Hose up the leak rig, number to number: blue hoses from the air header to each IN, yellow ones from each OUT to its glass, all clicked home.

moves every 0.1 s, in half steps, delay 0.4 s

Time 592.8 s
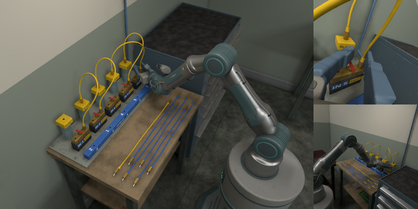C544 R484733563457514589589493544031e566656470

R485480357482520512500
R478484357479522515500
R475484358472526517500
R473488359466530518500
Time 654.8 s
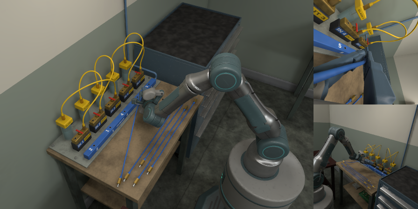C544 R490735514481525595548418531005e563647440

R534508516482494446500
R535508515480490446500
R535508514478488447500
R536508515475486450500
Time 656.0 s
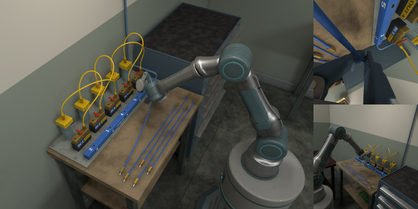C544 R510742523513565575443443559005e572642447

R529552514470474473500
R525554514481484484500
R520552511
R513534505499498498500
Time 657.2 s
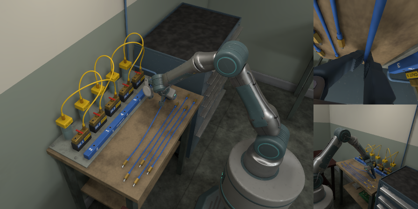C544 R522761530521581554413490548004e571646459

hold
R503498501500500500500
hold
hold
hold
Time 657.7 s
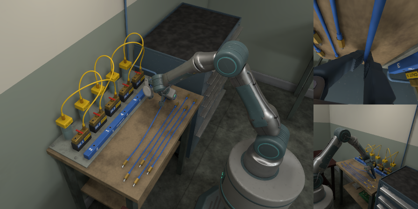C544 R522761530520582554413490548004e572646459

hold
hold
R500486500502496499500
R501466502504490494500
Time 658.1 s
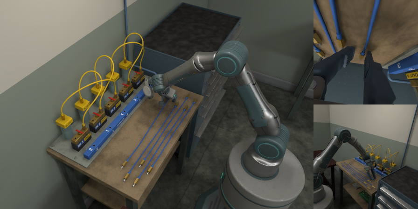C544 R522761530521581554413490548030e571646459

R503460503509480485500
R503472503514466477500
R500486504517456472500
R499490504519452468500
R500490506518452468500
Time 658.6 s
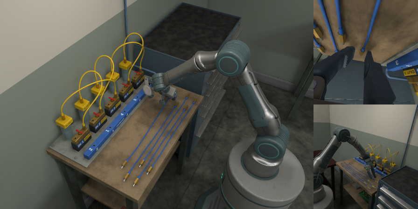C544 R522757530520580557410492544030e573645458

R499490504518452468500
R499490504519452467500
R500490504519452468500
R500490504517454467500
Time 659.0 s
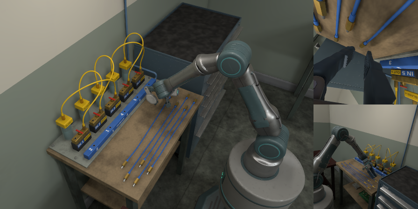C544 R522754532515568571401508514030e573643455

R500490504517454468500
R498492504516452467500
R497492504516452468500
R497492504517452467500
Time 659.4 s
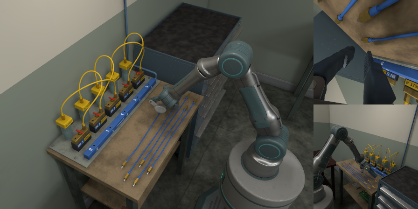C544 R521752533503556583407532482030e574643453

R498494501519452468500
R497494501518452470500
R497494501516452470500
R497492501517452470500
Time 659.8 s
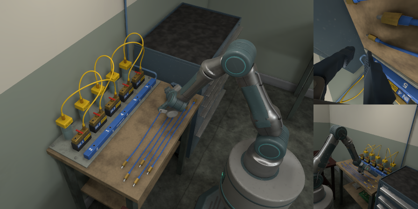C544 R521751534486548587428555458030e576641453

R497492501519452470500
R497494501521450471500
R497494500520450473500
R497494500521450473500
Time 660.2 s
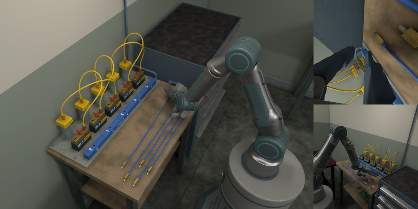C544 R520751534466543584460574446030e580640455

R499494499523450474500
R499496498523450475500
R499496498525452476500
R499496498527452475500
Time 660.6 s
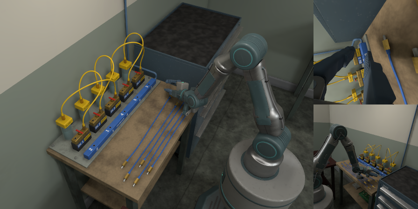C544 R519750534446541574496586450030e586638460

R498496497528450477500
R501496497529450478500
R500496496528452479500
R501496496530452478500
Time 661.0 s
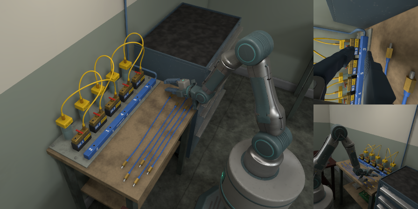C544 R519749534430541559528591470030e592638465

R501496496532452480500
R501498498532452480500
R501498496533454480500
R501498496534454479500
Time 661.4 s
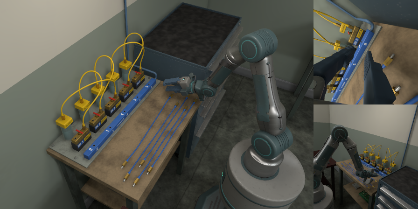C544 R519749534419543541548588502030e597638470

R504498496532454481500
R504498496533454480500
R502494500536454481500
R504496500534446477500
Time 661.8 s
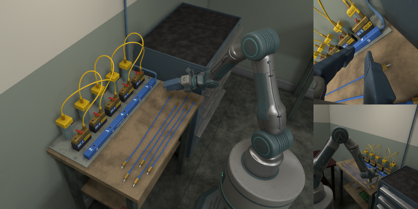C544 R519749534415548523553575539030e600639473

R506494504532442476500
R504490510528442476500
R504496504528440475500
R504500498529442475500
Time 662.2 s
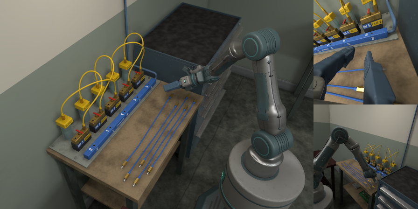C544 R519750533417555514547554570030e601639474

R505500494532446477500
R505500494526458483500
R503502494513478492500
hold
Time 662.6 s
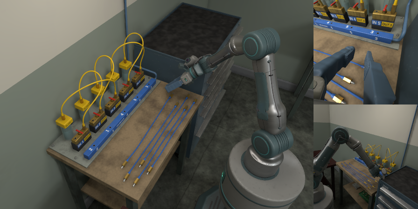C544 R520749535425567500525528593030e601639475

hold
hold
hold
hold
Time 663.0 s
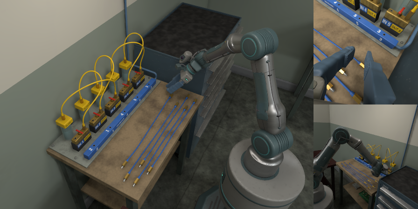C544 R521750535433574495505512599030e600640475

R499498494
hold
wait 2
R504498499514482490500
R506498501527464482500
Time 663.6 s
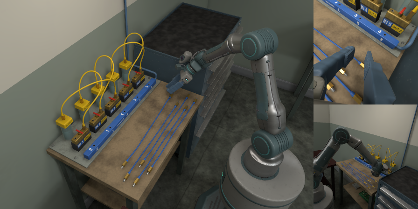C544 R521750534433574494505512599030e600640475

R506498501534454479500
R506498501533454478500
R506498503535454478500
R508498503534456476500
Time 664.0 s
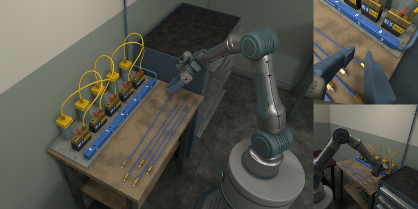C544 R521750534435576494501509600030e599640475

R508498502532454476500
R506496503532454476500
R507498504531454476500
R509498505530456479500
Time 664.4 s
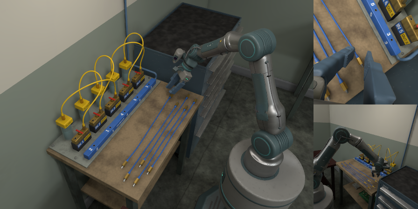C544 R522750535450587494468488594030e597640473

R507498503522464486500
R504498502511480495500
hold
hold
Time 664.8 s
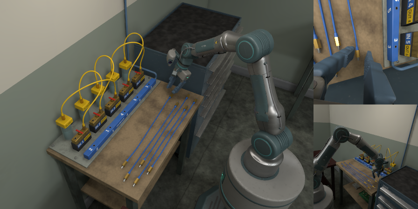C544 R523750536467594501436477573030e594639470

hold
R502486494490530512500
R502474494479560524500
R504468496475574529500
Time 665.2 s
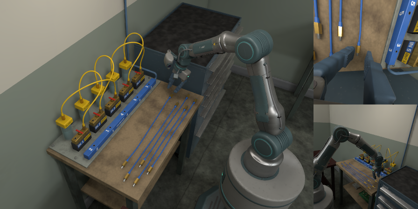C544 R524751537472596506423474558030e593639469

R503472497474574529500
R502474496473574528500
R503472496473572529500
R503472496471572529500
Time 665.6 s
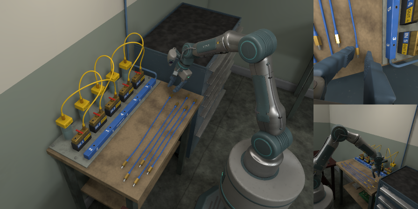C544 R524748536463593506445473579030e596638468

R503474497468570528500
R503476497468570528500
R504476499467570529500
R503478497466570528500
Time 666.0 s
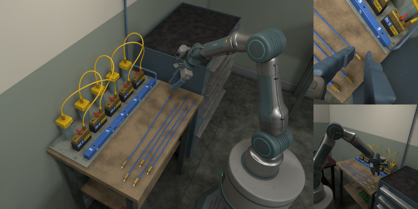C544 R525742536449585512498486599030e601634464

R504478499464568528500
R503478497464566530500
R504476499464566529500
R505478497462566530500
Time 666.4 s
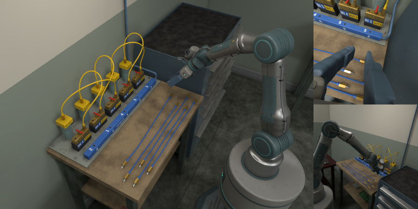C544 R525738536441578520548514587030e606632459

R504478499463566532500
R506478498463566532500
R506478498461566532500
R508472498464566532500
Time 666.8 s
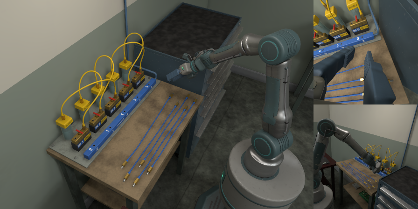C544 R526734536437572531575546547030e608630455

R508472499469566528500
R509486501485562506500
R509506505498558486500
R505520504490560492500
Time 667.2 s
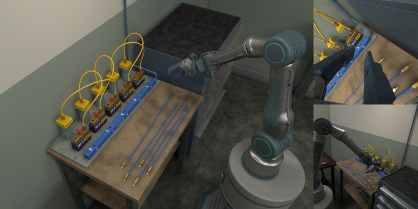C544 R527730537439567542571570494030e611628449

R502528503477564513500
R500526503471566530500
R499520501468566536500
R500518500468566539500
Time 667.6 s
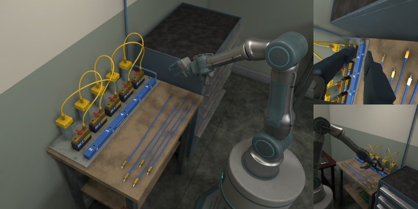C544 R529729537459570559558570458030e610627445

R500516500469568537500
R500516500469568536500
R498518499469568535500
R498518499469568535500
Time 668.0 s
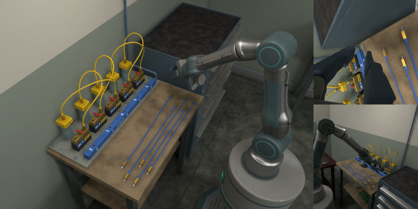C544 R529734538473576560514564425030e604629448

R498518499469568535500
R499516497469568533500
R499518497469568531500
R498518499469570529500
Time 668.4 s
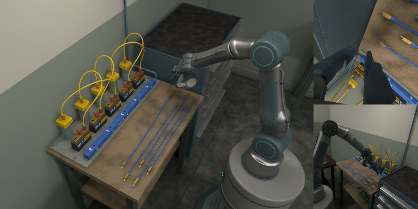C544 R528738538482582554459543420030e600631451

R498520499469570530500
R497518497469570528500
R497520497468570528500
R496520499467570527500
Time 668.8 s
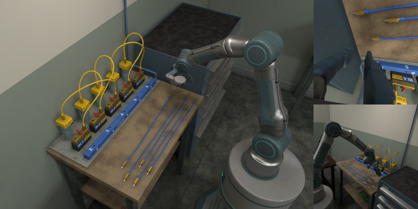C544 R528742538486589542417513445030e596633455

R496522499464570524500
R495520496466566520500
R495520496469558518500
R497512497479540512500
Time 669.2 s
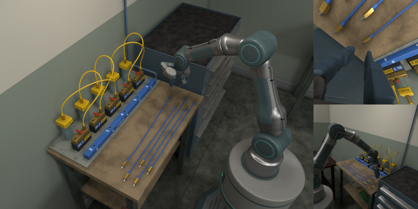C544 R527747538486595528401487494030e593636461

R499504497489520507500
hold
hold
hold
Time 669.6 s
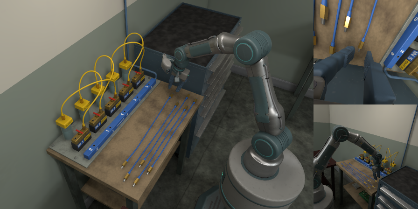C544 R526752538482598513412478542030e591639467

R501498498500500500500
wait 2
R496516488500502500490
R492536477
R491550475500502500500
R494548483502502501500
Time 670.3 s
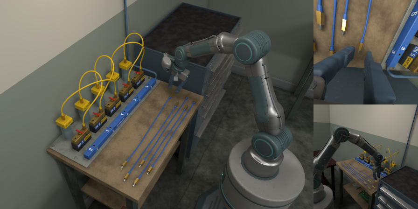C544 R525752538481598511415478547030e591640469

R498542489
R500532496
R503516499
hold
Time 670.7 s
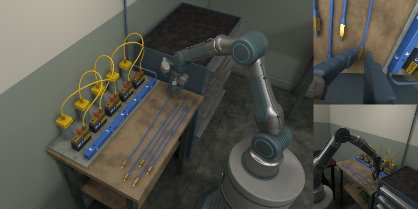C544 R524759535481598511415478549020e589641469

hold
R501502498500500500490
R501502498500500500490
R501502498500500500490
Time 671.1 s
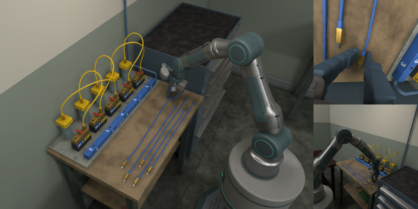C544 R524765533481597512416478549020e586643471

R503502499502500501493
R503502499502500501493
R503502499501500498494
hold
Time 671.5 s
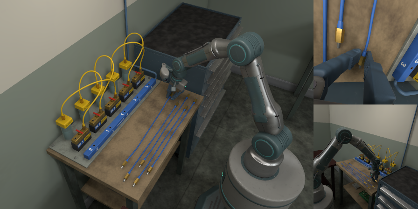C544 R524765533481598511416478549013e586643471

hold
R501496498
R501482498
R501466498
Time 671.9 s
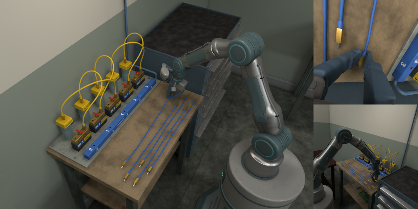C544 R524765533481598511416478549013e586643471

R500452494
R498458493
R498476493
hold
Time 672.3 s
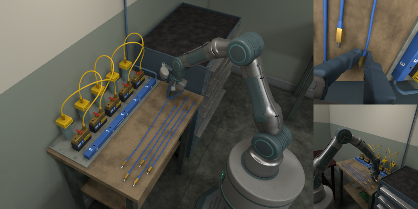C544 R524764534481598512416478549013e587643471

hold
R501498498
hold
hold
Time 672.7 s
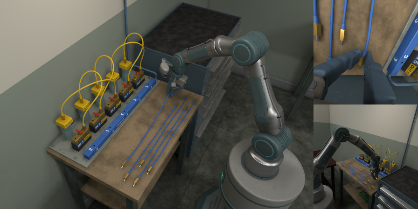C544 R523757533481598512416478549013e589640468

R500498500
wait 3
R477472487504516512500
R453450477506532525500
R442440473507546537500
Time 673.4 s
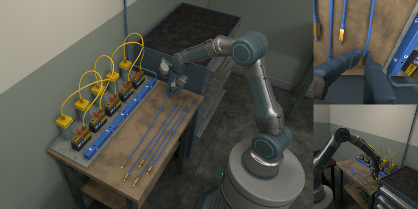C544 R523758533481598511416478549013e589640468

R447448477505554546500
R447450480504556552500
R449450480504552554500
R450454480514534546500
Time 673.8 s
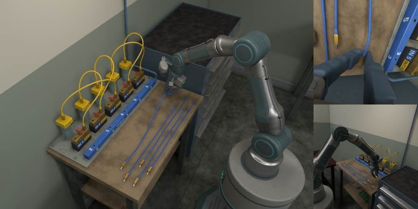C544 R518753531475595516424470557013e590638464

R450458480524514538500
R447460477527502533500
R447462477516512541500
R446464475500528554500
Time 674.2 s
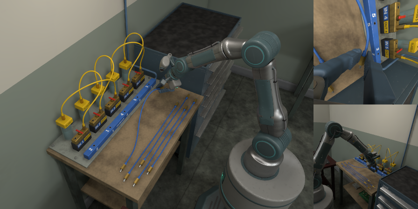C544 R507743527453582533465448578013e595633455

R449472476487538562500
R448478477481538565500
R449482477478534568500
R446486477479532569500
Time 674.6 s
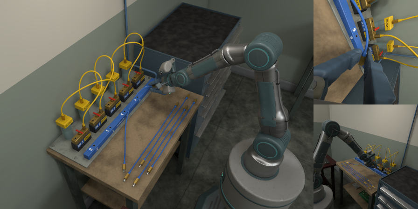C544 R496735523438561549489431571013e594632450

R441490482480528571500
R437492489481526572500
R432496509483522569500
R428496529489518563500
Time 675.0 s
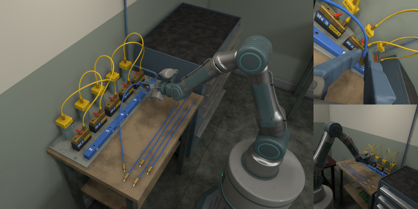C544 R485731519430537562538446575013e586635449

R436500544495512541500
R450502547498506517500
R470500537
R486498522
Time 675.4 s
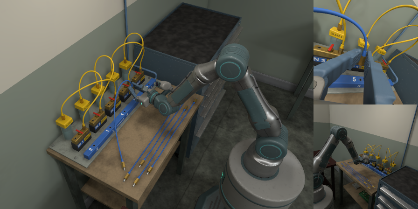C544 R472730517431511572570485569013e568646450

R496496507500498500500
hold
hold
R502498501
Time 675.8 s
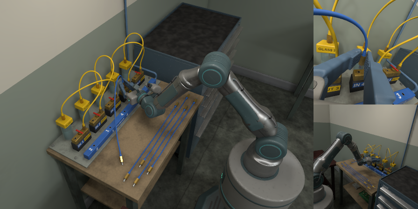C544 R460731526435500576576500565013e558656455

hold
hold
hold
hold
